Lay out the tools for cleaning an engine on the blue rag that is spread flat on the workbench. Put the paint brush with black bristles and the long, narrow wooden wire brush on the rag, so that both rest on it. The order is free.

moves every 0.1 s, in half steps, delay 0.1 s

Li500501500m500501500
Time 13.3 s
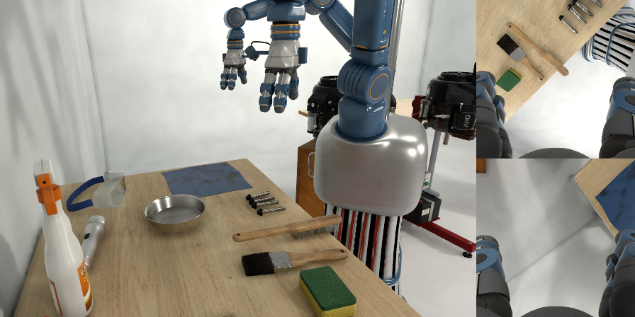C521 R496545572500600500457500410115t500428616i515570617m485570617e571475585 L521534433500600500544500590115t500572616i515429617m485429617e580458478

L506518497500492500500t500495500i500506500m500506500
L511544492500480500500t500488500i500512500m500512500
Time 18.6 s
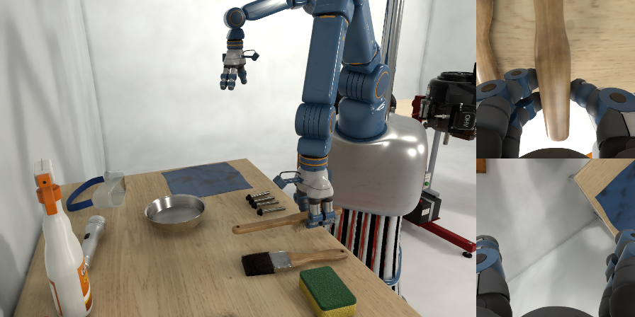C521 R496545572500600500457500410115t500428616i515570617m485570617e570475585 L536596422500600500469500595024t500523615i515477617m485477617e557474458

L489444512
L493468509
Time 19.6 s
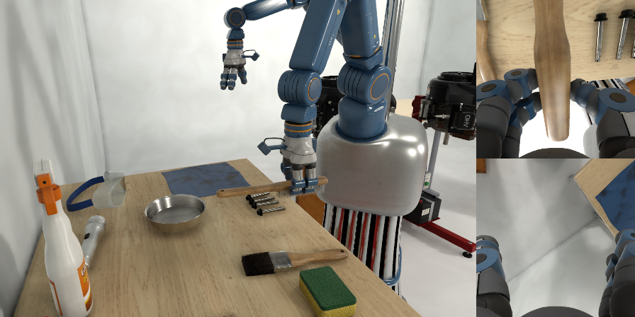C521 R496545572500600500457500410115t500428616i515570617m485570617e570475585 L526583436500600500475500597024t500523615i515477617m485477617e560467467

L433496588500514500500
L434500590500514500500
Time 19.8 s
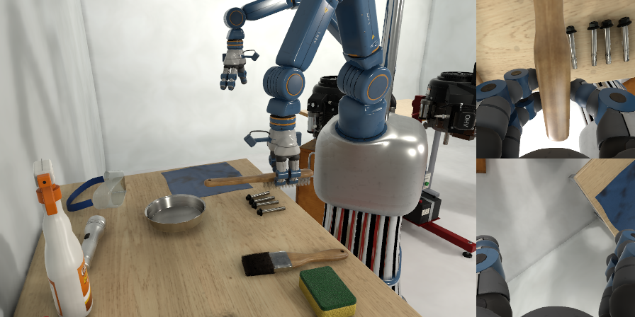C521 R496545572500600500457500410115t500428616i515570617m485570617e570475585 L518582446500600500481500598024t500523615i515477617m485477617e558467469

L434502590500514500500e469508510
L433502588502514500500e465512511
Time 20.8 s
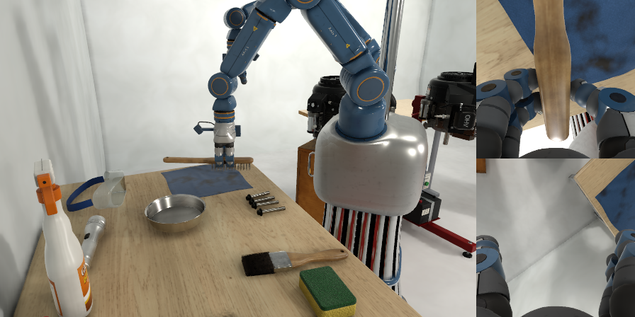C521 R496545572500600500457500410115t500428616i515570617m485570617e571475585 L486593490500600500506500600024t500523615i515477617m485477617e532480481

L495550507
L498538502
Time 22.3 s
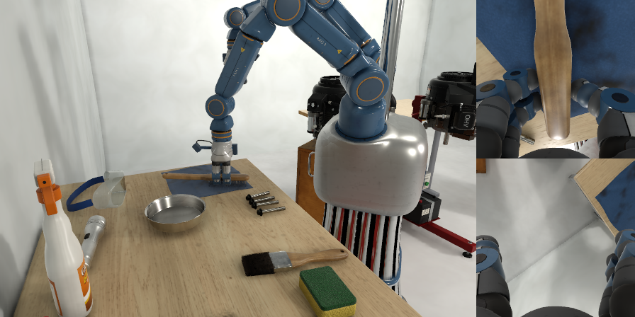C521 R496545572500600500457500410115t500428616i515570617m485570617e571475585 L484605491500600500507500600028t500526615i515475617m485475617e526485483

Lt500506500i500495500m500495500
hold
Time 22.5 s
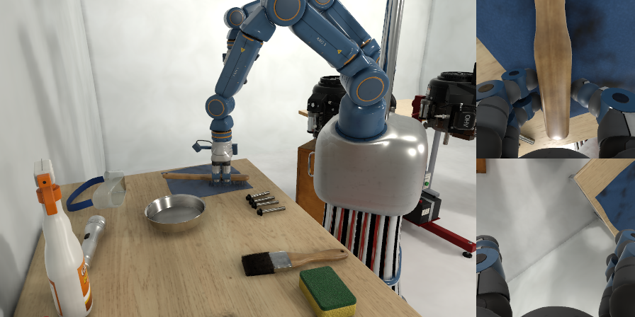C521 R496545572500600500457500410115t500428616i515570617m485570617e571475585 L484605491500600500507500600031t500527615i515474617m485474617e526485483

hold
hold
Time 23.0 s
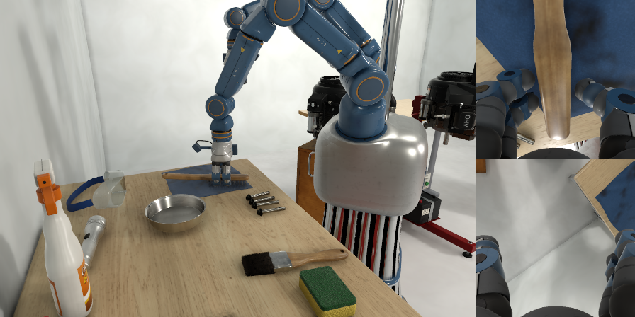C521 R496545572500600500457500410115t500428616i515570617m485570617e571475585 L484605491500600500507500600039t500532615i515470617m485470617e526485483

L500444500t500509500i500491500m500491500
L503420494500498500500t500512500i500488500m500488500
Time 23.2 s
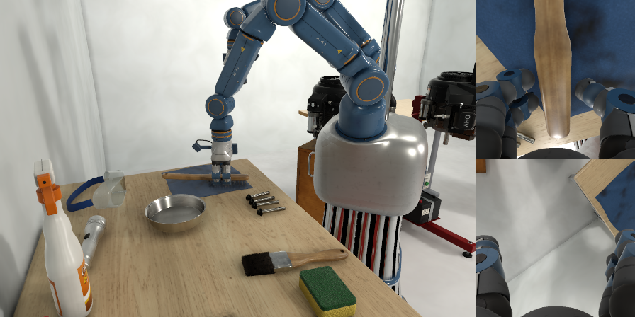C521 R496545572500600500457500410115t500428616i515570617m485570617e571475585 L484601491500600500507500600042t500533615i515469617m485469617e529482482

L508410483500496500500
L516420457500494500500
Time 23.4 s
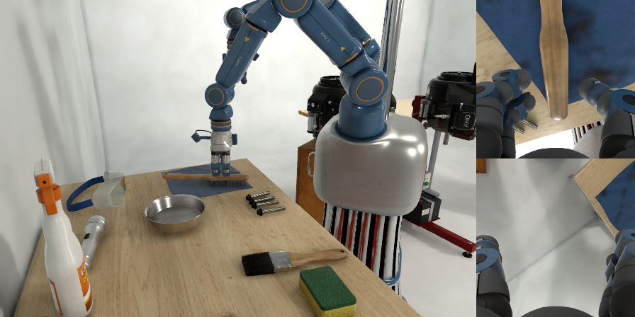C521 R496545572500600500457500410115t500428616i515570617m485570617e571475585 L485592490500600500506500600055t500540615i515462617m485462617e535476481

L523438432500494500500
L528466413500494500500
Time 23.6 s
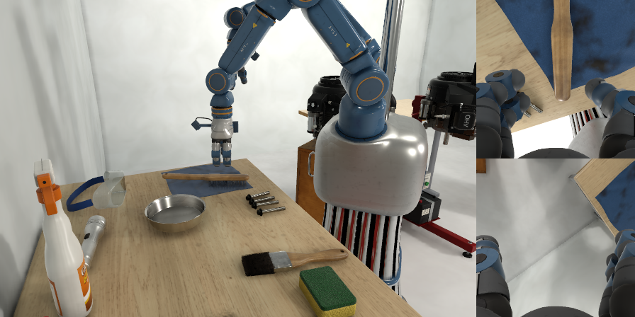C521 R496545572500600500457500410115t500428616i515570617m485570617e571475585 L487584485500600500504500600062t500543615i515459617m485459617e542472478

L531488405500492500500
L533502403500492500500
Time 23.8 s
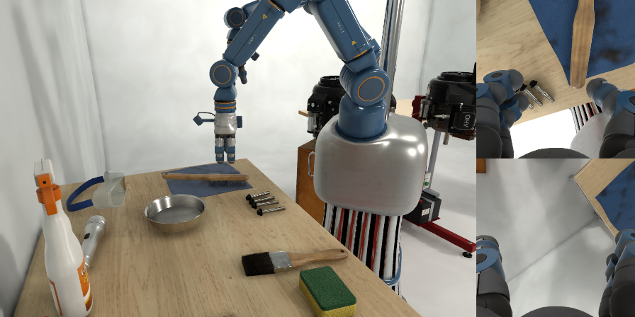C521 R496545572500600500457500410115t500428616i515570617m485570617e571475585 L490581475500600500502500600063t500544615i515458617m485458617e545471475

L533506403500494498500
L535506402500494498500e519506465
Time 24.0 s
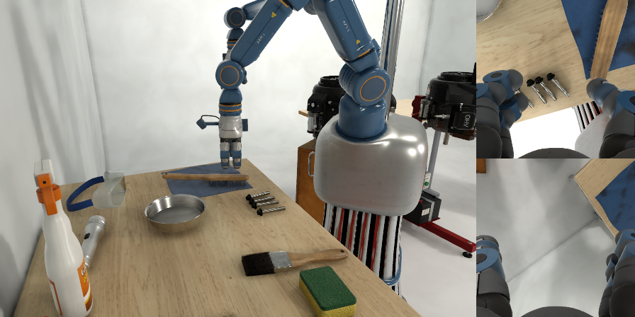C521 R496545572500600500457500410115t500428616i515570617m485570617e571475585 L493581464500600500499500600063t500544615i515458617m485458617e547471472

L535504400500494500500
L533504401500492500500
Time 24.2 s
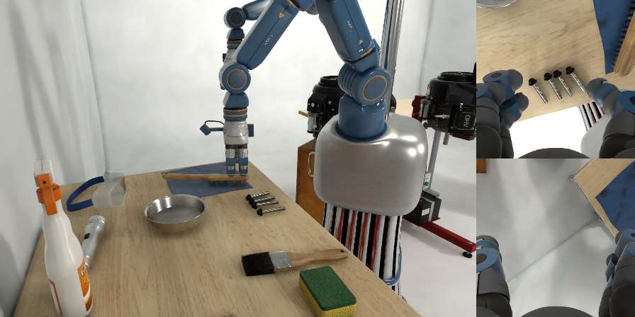C521 R496545572500600500457500410115t500428616i515570617m485570617e571475585 L497582453500600500496500600064t500544615i515458617m485458617e549472468

L533506403500492500500
L533508405500494500500
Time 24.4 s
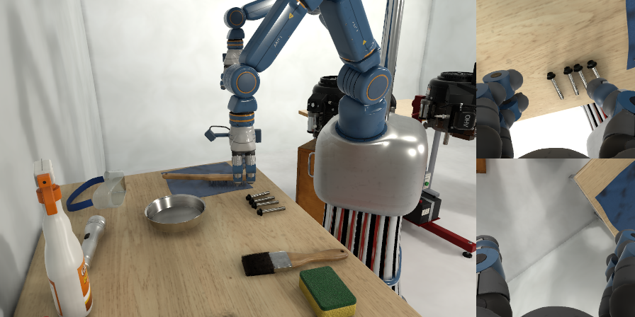C521 R496545572500600500457500410115t500428616i515570617m485570617e571475585 L501582443500600500494500600064t500544615i515458617m485458617e550473465

L533506403500494500500
L533506403498494500500
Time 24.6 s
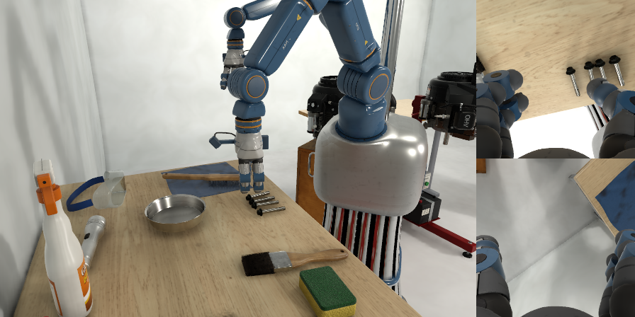C521 R496545572500600500457500410115t500428616i515570617m485570617e571475585 L504583432500600500491500600064t500544615i515458617m485458617e550475461

L533506403498494500500
L532504407500494500500
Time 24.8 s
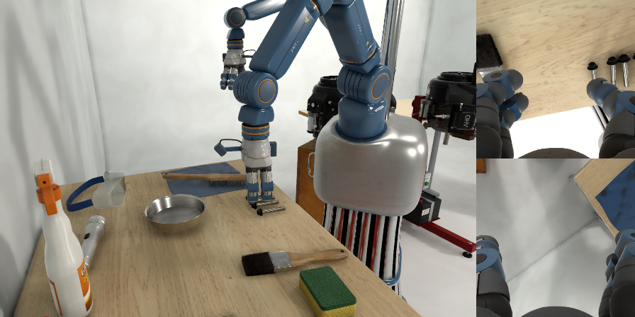C521 R496545572500600500457500410115t500428616i515570617m485570617e571475585 L508584421500600500489500599064t500544615i515458617m485458617e551478458

L530504413500494500500
L526504426500494500500
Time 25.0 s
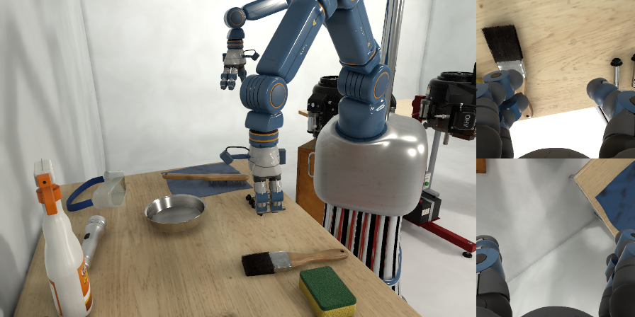C521 R496545572500600500457500410115t500428616i515570617m485570617e571475585 L511584411500600500487500599064t500544615i515458617m485458617e551481454

L520504441
L512502468498498500500
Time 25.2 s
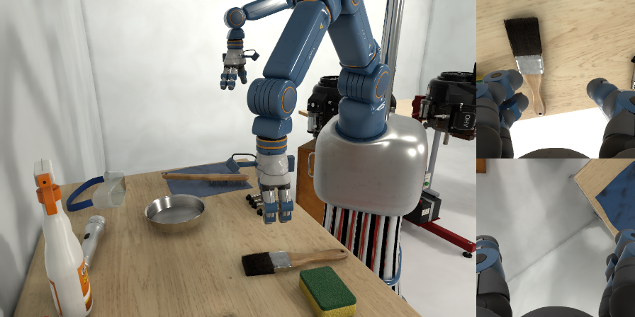C521 R496545572500600500457500410115t500428616i515570617m485570617e571475585 L514585403500600501485499599064t500544615i515458617m485458617e551483451

L505500489
hold
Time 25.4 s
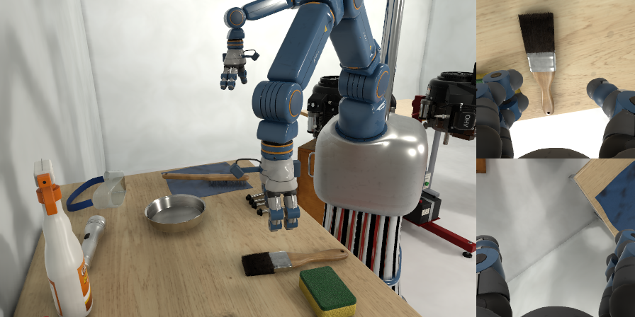C521 R496545572500600500457500410115t500428616i515570617m485570617e571475585 L515585401500600500484500599064t500544615i515458617m485458617e551484451

hold
L504530487
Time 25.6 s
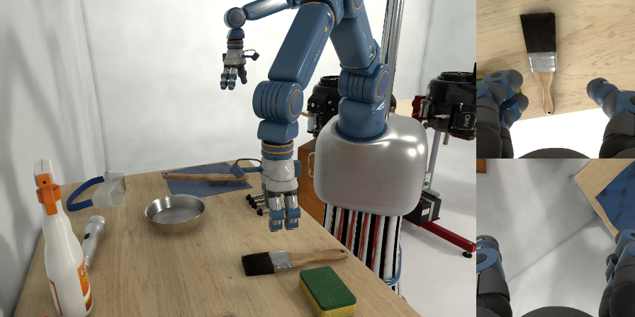C521 R496545572500600500457500410115t500428616i515570617m485570617e571475585 L515585401500600500484500599064t500544615i515458617m485458617e551484451

L508558473
L510570472
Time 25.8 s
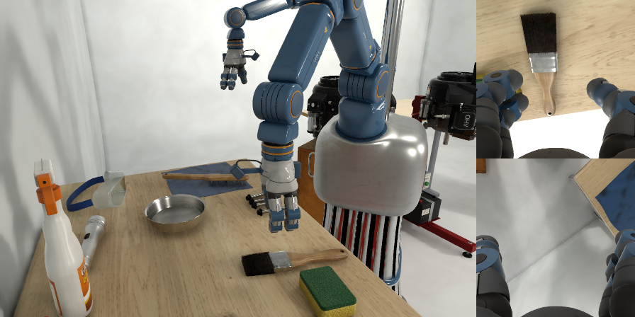C521 R496545572500600500457500410115t500428616i515570617m485570617e571475585 L515589399500600500484500599064t500544615i515458617m485458617e549488448

L507568481
L505560491
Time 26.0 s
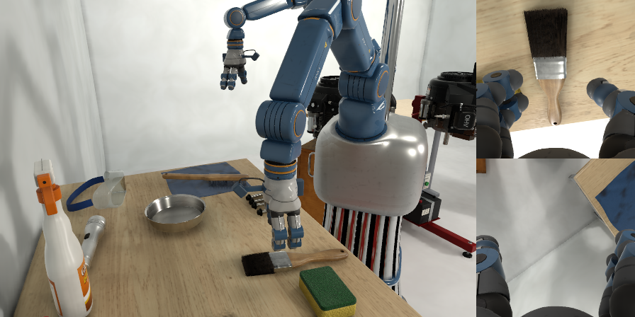C521 R496545572500600500457500410115t500428616i515570617m485570617e571475585 L516595396500600500484500599064t500544615i515458617m485458617e548491446

L501548496
L500536500
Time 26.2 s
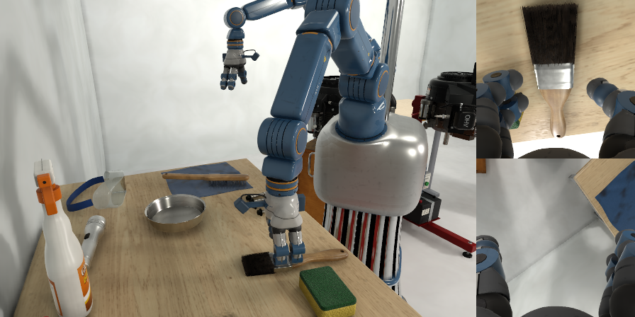C521 R496545572500600500457500410115t500428616i515570617m485570617e571475585 L516603395500600500484500599064t500544615i515458617m485458617e546497443

L500526500
L500512500
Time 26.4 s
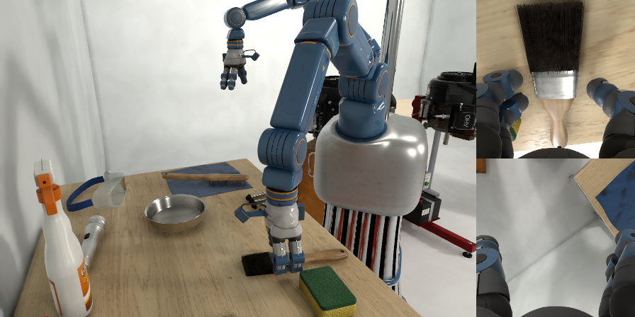C521 R496545572500600500457500410115t500428616i515570617m485570617e571475585 L516607395500600500484500599064t500544615i515458617m485458617e546499442

hold
L500500500
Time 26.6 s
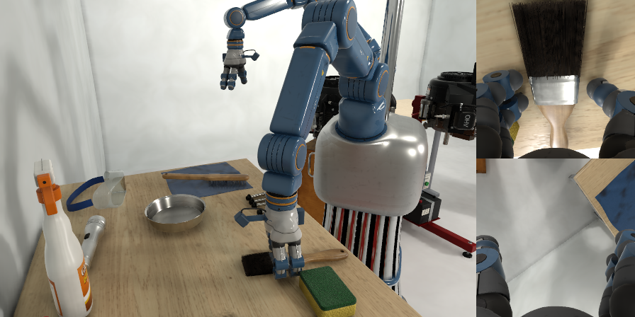C521 R496545572500600500457500410115t500428616i515570617m485570617e571475585 L516608395500600500484500599064t500544615i515458617m485458617e546499442

hold
Lt500497500i500503500m500503500
L502502500t500495500i500505500m500505500
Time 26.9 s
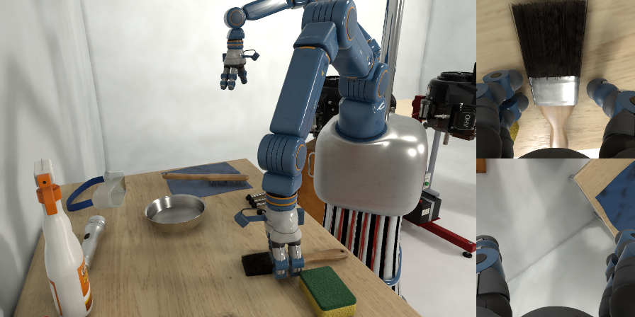C521 R496545572500600500457500410115t500428616i515570617m485570617e571475585 L516608395500600500484500599063t500544615i515458617m485458617e546499442

hold
Lt500495500i500505500m500505500
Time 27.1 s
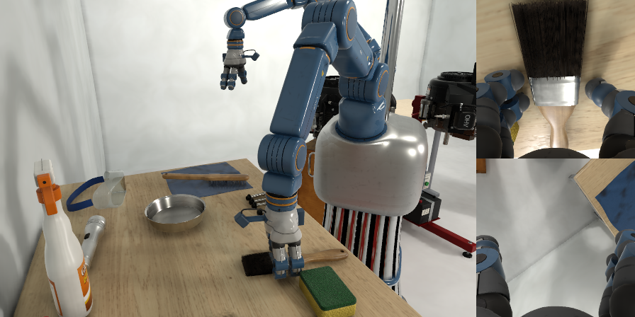C521 R496545572500600500457500410115t500428616i515570617m485570617e571475585 L516608395500600500484500599059t500542615i515460617m485460617e546499442

L500502500i500505500m500505500
Lt500496500i500505500m500505500
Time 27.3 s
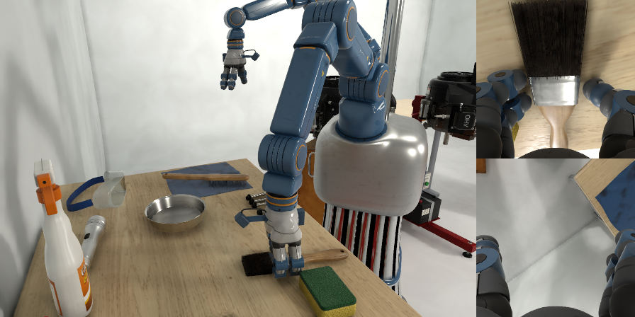C521 R496545572500600500457500410115t500428616i515570617m485570617e571475585 L516608395500600500484500599054t500539615i515463617m485463617e546499442

Lt500496500i500505500m500505500
Li500505500m500505500
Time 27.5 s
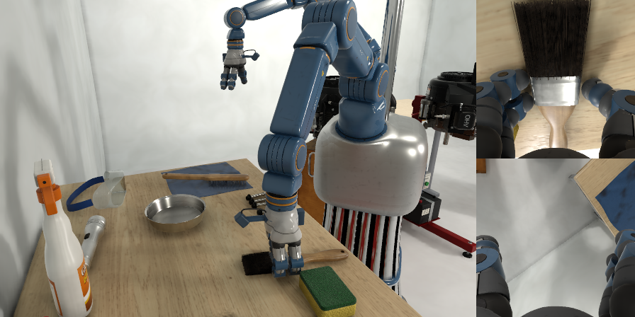C521 R496545572500600500457500410115t500428616i515570617m485570617e571475585 L516608395500600500484500599050t500538615i515466617m485465617e546499442

Lt500496500i500505500m500505500
Lt500498500i500502500m500502500
Lt500492498i500506498m500506498
Lt500486496i500510497m500510497
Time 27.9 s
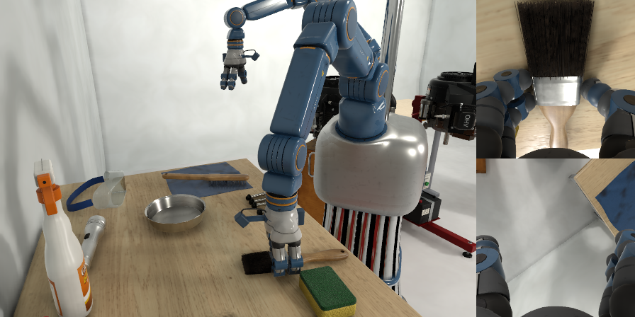C521 R496545572500600500457500410115t500428616i515570617m485570617e571475585 L516608395500600500484500599046t500537615i515468617m485467617e546499442

Lt500484495i500511496m500511496
L502502498500500500500t500484495i500512496m500512496
L502500498
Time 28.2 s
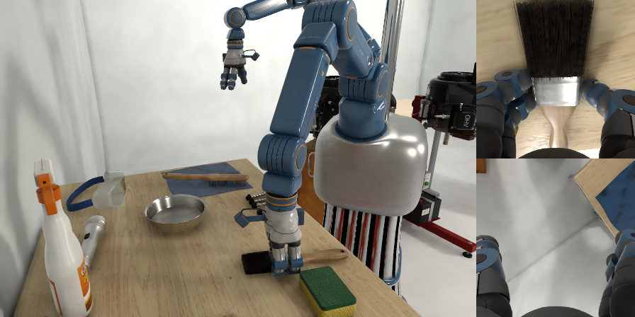C521 R496545572500600500457500410115t500428616i515570617m485570617e571475585 L516608395500600500484500599046t500536615i515468617m485467617e546499442

L502486500
L500468500
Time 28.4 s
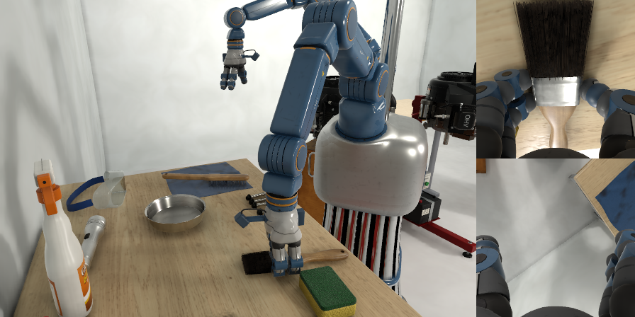C521 R496545572500600500457500410115t500428616i515570617m485570617e571475585 L516607395500600500484500599045t500535615i515468617m485467617e546499442

L498444502
L499430506
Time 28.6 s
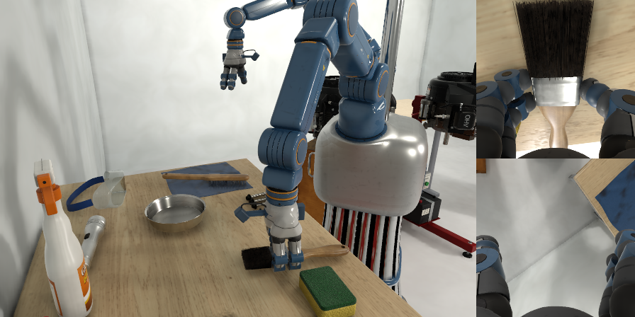C521 R496545572500600500457500410115t500428616i515570617m485570617e571475585 L516602395500600500484500599045t500535615i515468617m485467617e547495444

L496430513
L494442515
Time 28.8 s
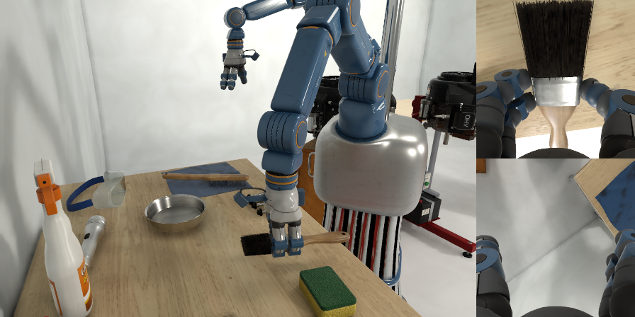C521 R496545572500600500457500410115t500428616i515570617m485570617e571475585 L516594397500600500484500599045t500535615i515468617m485467617e548490447

L495466511
hold
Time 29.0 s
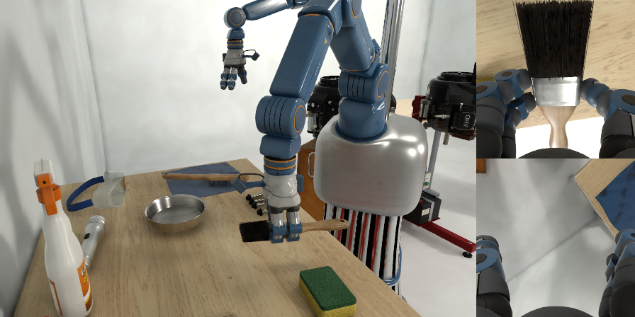C521 R496545572500600500457500410115t500428616i515570617m485570617e571475585 L515590398500600500484500599045t500535615i515468617m485467617e549487448

hold
hold
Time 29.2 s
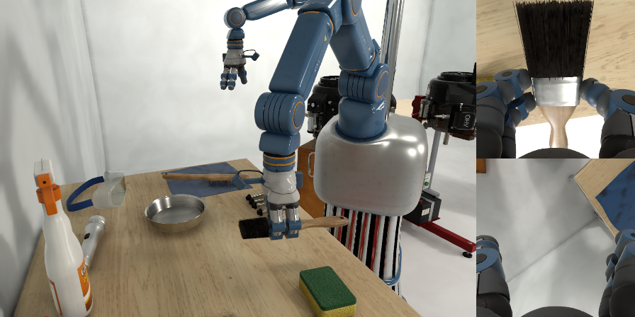C521 R496545572500600500457500410115t500428616i515570617m485570617e571475585 L515590398500600500484500599045t500535615i515468617m485467617e549487448

L487486526500502500500e505484509
L473472556500504500500
